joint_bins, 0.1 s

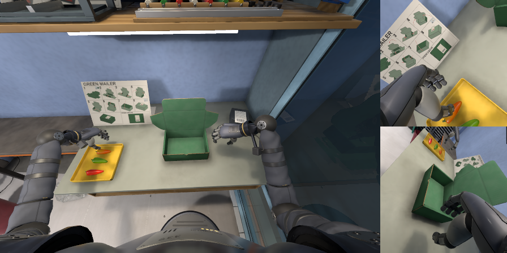R joints 14 17 -4 111 55 -94 -58, 478 -163 165, 19 5 -98, 21 97 9, 50, tips 15 14 124, 21 79 125, 4 80 125, -13 80 122, -27 82 109. L joints 3 39 17 91 55 -70 -30, 501 476 119, 4 1 -100, -96 27 -3, 45, tips 15 -17 124, 21 -77 125, 4 -77 125, -13 -77 121, -27 -80 109. Torso joints 796. Base. Head 0 50. Camera 127 0 703, 64 0 -77, 0 -100 0

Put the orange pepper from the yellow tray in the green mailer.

128 128 128 128 128 128 128 134 128 128 128 128 128 128 128 128 128 128 128 128 128 128 128 132 129 130 118 124 131 134 119 128 128 128 128 128 128 128 128 128 128 128 128 128 128 128 128 128 128 128 128 128
